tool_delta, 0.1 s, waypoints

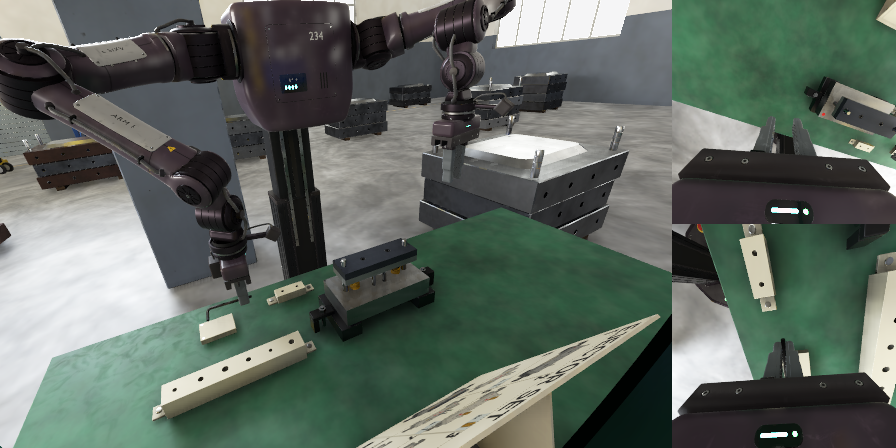R -232 426 521, -2 100 6, 37 6 -93, 5. L 243 229 659, 0 100 0, -76 0 -65, 24. Base. Camera 481, -3 45 89, 100 7 0

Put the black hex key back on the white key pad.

R488498527493500492495 L499501500 B500500500
